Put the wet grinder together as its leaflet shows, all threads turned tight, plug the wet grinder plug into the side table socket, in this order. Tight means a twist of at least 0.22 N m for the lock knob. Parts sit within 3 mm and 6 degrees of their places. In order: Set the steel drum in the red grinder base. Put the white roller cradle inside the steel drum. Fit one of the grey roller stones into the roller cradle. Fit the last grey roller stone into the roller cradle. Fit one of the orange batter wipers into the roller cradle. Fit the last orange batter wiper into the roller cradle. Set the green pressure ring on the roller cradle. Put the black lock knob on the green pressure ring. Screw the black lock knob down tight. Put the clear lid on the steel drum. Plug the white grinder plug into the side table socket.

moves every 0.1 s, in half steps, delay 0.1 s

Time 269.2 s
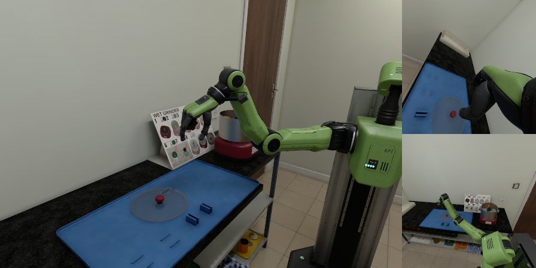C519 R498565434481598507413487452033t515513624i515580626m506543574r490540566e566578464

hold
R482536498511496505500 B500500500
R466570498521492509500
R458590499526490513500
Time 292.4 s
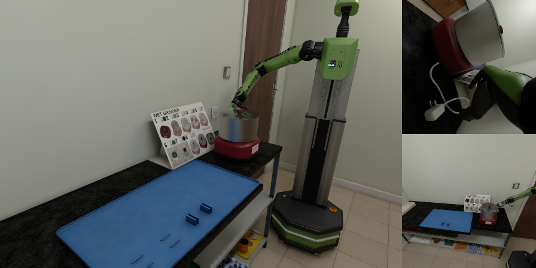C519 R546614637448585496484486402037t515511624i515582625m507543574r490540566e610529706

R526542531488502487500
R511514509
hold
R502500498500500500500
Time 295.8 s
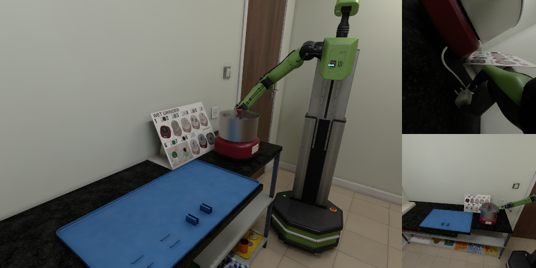C519 R544633643454589503454480413023t515520624i515573625m507543571r490540564e622551699

Rm500500497r500500497
Rm500500497
R500500500500508496500m500500497r500501497
R502502500495520491500
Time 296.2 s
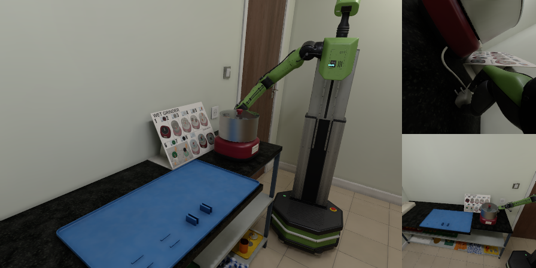C519 R544633643455589504454480413022t515521624i515573626m507543568r490540560e622551699

R504502498490528485500
R504502500488532483500t501507499m500501498r500501499
R504502500488532483500
R504502500486532484500
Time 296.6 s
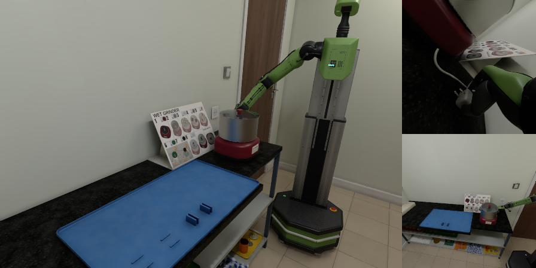C519 R545633643465593505436480426022t513521624i515573626m507544565r490542558e622551699

R506502499484532486500
R506502501484532486500
R506502503480530486500t504507499
R506502503478528485500
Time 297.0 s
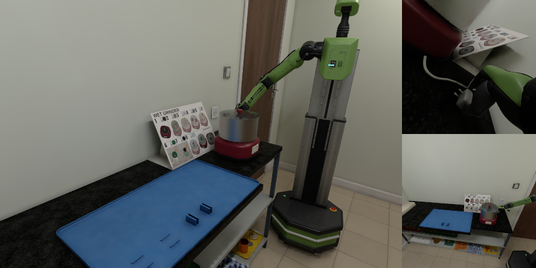C519 R547633643475597501419480445022t513521624i515573626m507544564r490542558e622551699

R508502503474524485500
R508502503472520485500
R508502503468516486500
R509504505466508486500
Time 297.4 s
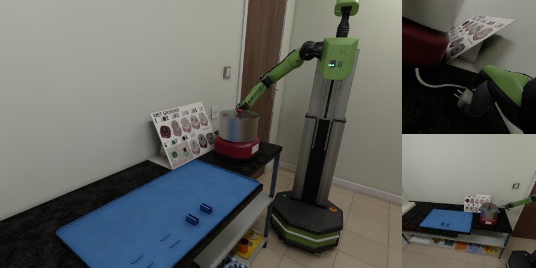C519 R549633643484598486410480462022t514522624i515573626m507544564r490542558e622550700

R509504505464502486500
R511504505464500486500
R513506504464498486500
R513506504464498486500
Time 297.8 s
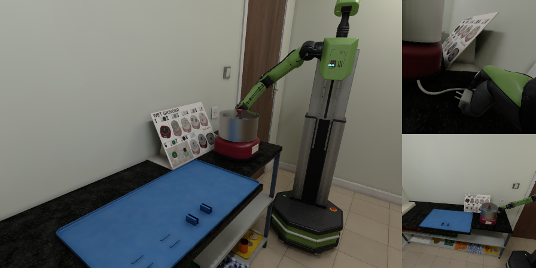C519 R550633643493592462407480469022t515522624i515573626m507544564r490542558e623549702

R513506504464498488500
R513506504464500488500
R514508502462502489500
R514508502462502489500
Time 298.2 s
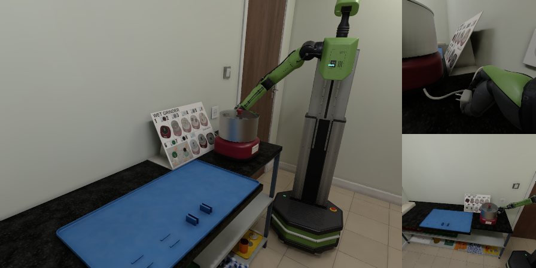C519 R553634643500579439406480474022t515522624i515574626m507544564r490542558e624552699

R514506502473502491500
R508504501487502496500t501504499i500490498
hold
hold
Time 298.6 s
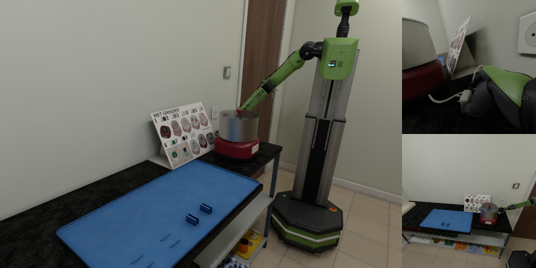C519 R554634642502568427404480479022t515522624i515574626m507544564r490542558e625557694

hold
R504504501t502517496i502480495m500500501r500500501
R506500501500498500500t504533489i505465487
R504484501500494500500t506545480i508454477r500501500
R502464500500488500500i506454477m500500499r500501498
R498452500500486500500
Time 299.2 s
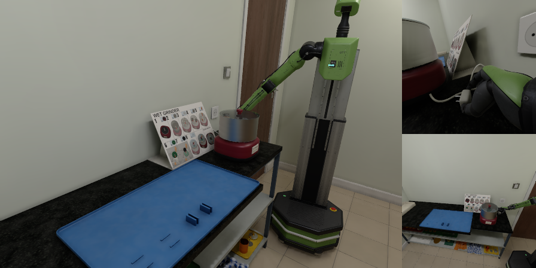C519 R555633642503568427405480477020t515523624i520572626m507544565r490542558e625556695

R500450500500484500500m500501498
R500450498500484500500
R500454498500486500500
R498470500500490500500
